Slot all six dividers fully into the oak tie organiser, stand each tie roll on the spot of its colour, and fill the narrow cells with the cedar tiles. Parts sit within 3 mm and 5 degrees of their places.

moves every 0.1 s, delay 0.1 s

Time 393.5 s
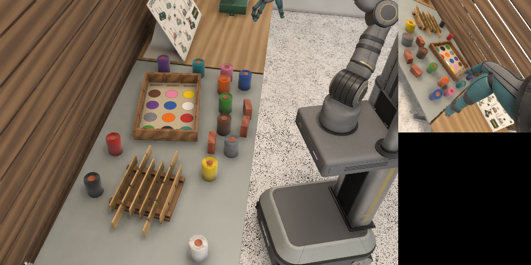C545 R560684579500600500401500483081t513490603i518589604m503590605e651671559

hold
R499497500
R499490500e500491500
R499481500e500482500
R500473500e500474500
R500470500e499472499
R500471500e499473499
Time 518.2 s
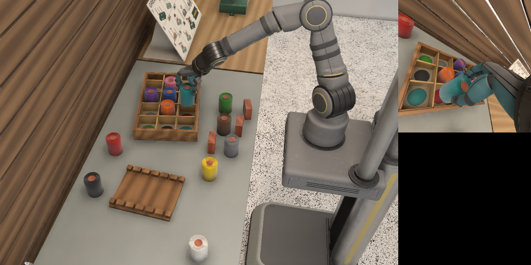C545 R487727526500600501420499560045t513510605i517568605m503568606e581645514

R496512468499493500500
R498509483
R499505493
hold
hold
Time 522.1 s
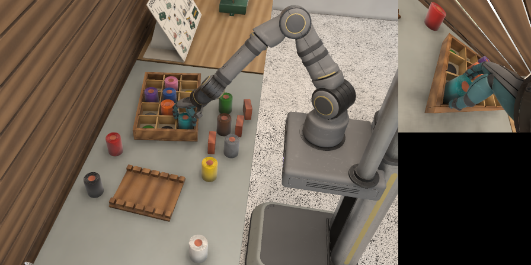C545 R486750515501600502415500553063t512501605i518577605m503577606e567652516

R501481501
R504475503500503500500
R509475508500507500500
R520479518500515500500
R531484528500523500500
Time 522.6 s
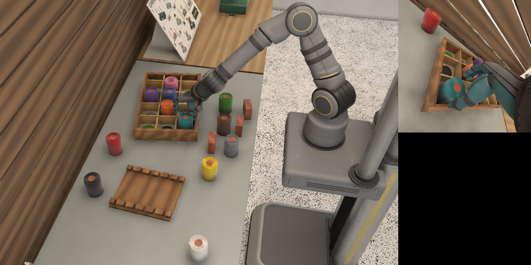C545 R488742517501600502418500557064t512501605i518577605m504578606e573647513

R544490538499532501500
R551496544499538501500
R555501547499540501500
R554504546500539500500
R548507541500536500500
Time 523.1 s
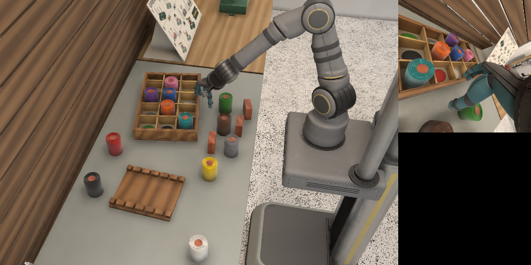C545 R505739531500600501450500587064t512501605i518577605m504578606e581642508

R541508535500531500500
R531510526500523500500
R522510519500516500500
R512507511500509500500
R505504505
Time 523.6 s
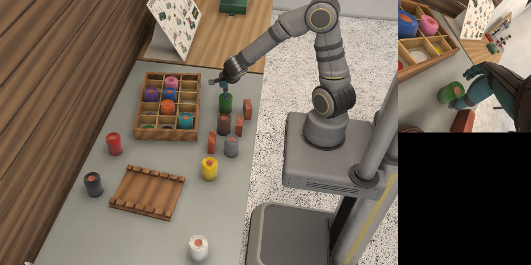C545 R523742546500600500492500600064t512501605i518577605m504578606e583642508

hold
hold
hold
R499510500
R499520500
R500526500
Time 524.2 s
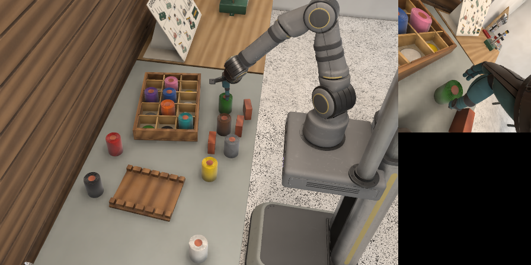C545 R524744547500600500494500600064t512501605i518577605m504578606e582643510

R500523500
R500515500
hold
hold
hold
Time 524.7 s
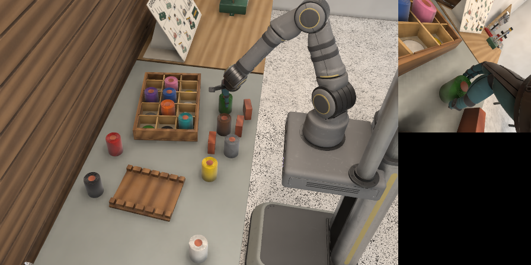C545 R524752547500600500494500600064t512501605i518577605m504578606e578645514

Rt500502500i500498500m500498500
Rt500504500i500495500m500496500
Rm500496500
Rt500504500i500495500m500495500
Rt500504500i500495500m500495500
Rt500504500i500495500m500495500
Rt500504500i500495500m500495500
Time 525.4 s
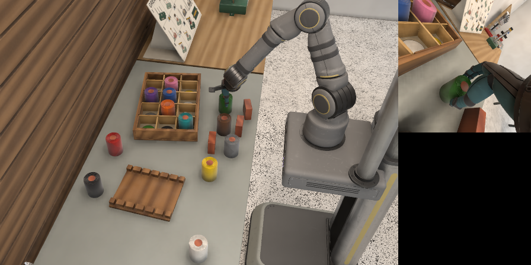C545 R524752547500600500494500600053t513506605i518571605m504572606e578645514

Rt500504500i500495500m500495500
Rt500499500i500501500m500494500
Rt500502500i500499500m500499499
Rt501510499i500495499m500498499
Rt501517499i500490499m500497499
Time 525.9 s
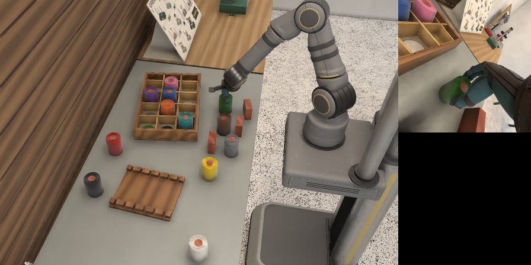C545 R524752547500600500494500600048t513507605i518568605m504567605e578645514

R500498500t501518498i500490499m500495499
R499490499t501518498i500488499m500493499
R496479498500499500500
R483469493500495500500
R468463487500490500500i499488498
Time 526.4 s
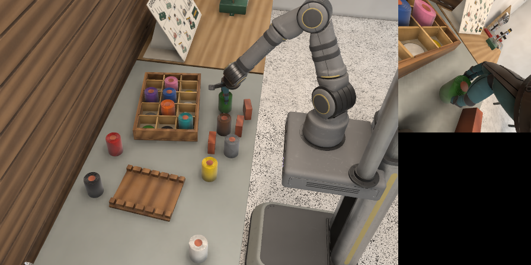C545 R523748546500600500494500600045t513509605i518567606m504567605e580644512

R450463480500485500500e498500498
R438465474500481500500
R429470471500478500500
R426474468500477500500
R424479468500476500500
